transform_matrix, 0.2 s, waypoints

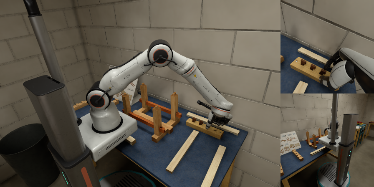R 572 -369 65, -1 26 -97, 100 1 0, 7, tips 30 42 177, 29 90 178, 8 50 103, -13 47 96, -28 47 88. Base. Camera -316 -684 804, 61 64 -47, 68 -72 -10
matrix: -0.007 1.000 -0.006 0.572 0.966 0.009 0.259 -0.369 0.259 -0.004 -0.966 0.065; gripper: 0.007; thumb: 0.030 0.042 0.177; index: 0.029 0.090 0.178; middle: 0.008 0.050 0.103; ring: -0.013 0.047 0.096; little: -0.028 0.047 0.088
base: 0.000 0.000 0.000

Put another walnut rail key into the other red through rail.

matrix: -0.007 1.000 -0.005 0.572 0.966 0.008 0.259 -0.369 0.259 -0.003 -0.966 0.065; gripper: 0.000; thumb: 0.029 0.052 0.177; index: 0.030 0.083 0.178; middle: 0.008 0.051 0.103; ring: -0.014 0.047 0.095; little: -0.027 0.048 0.088
